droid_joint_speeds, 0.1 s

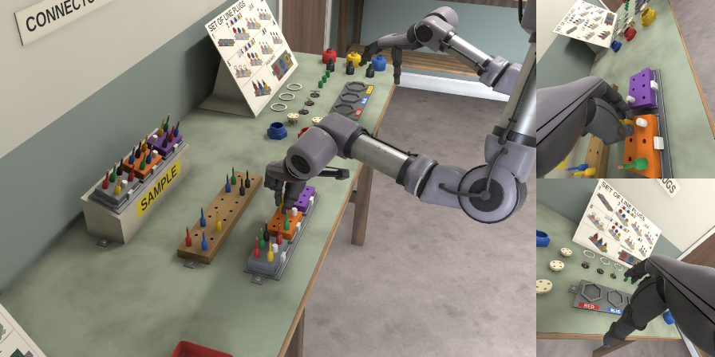R joints 0 -10 110 -11 -60 2, 514 -233 142, 23 0 -97, 97 -10 23, 96, tips 15 -12 123, 26 105 124, 5 106 125, -16 106 122, -40 102 103. L joints -5 25 102 42 -61 -48, 454 355 49, 15 15 -98, -71 71 0, 11, tips 13 -34 124, 21 -57 125, 5 -62 126, -12 -43 56, -28 -40 51. Torso joints 547. Base. Camera -78 1185 786, 47 -68 -56, -82 -57 0

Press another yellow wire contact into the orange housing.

[0.00, 0.00, 0.00, 0.00, 0.00, 0.00, 0.00, 0.000, 0.000, 0.000, 0.000, 0.000, 0.000, 0.000, 0.000, 0.000, 0.000, 0.000, 0.000, 0.000, 0.000, 0.000, 0.00, 0.00, 0.00, 0.00, 0.00, 0.00, 0.80, 0.000, 0.000, 0.000, 0.000, 0.000, 0.000, 0.000, 0.000, 0.000, 0.000, 0.007, 0.013, 0.000, 0.000, 0.000, 0.000, 0.000, 0.000, 0.00]
